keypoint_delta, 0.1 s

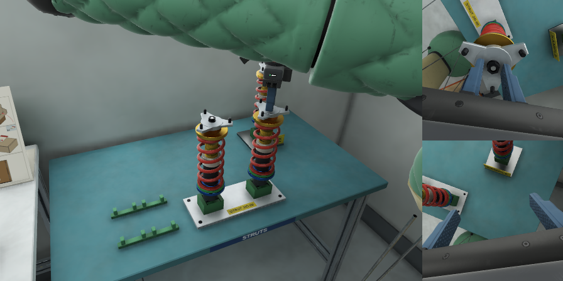R 397 360 941, -42 87 27, 56 0 83, 110. L 174 398 789, 0 100 0, 28 0 96, 28. Camera 744, 1 55 83, 100 -2 0

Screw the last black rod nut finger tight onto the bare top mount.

R500500500 L500499500492501473508501527
